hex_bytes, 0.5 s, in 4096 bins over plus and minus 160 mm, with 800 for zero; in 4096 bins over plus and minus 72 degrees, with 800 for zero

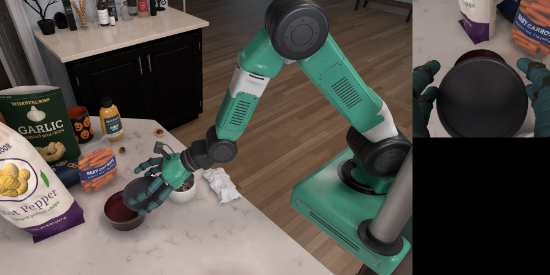R -173 596 559, -83 56 -4, -4 0 100, 94, tips 18 -58 150, 18 52 151, -18 66 148, -18 -66 148. Camera 710, 0 61 79, 100 0 0

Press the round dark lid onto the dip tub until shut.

83B7FC8A08017D580142A800800800800800800800800800800800800
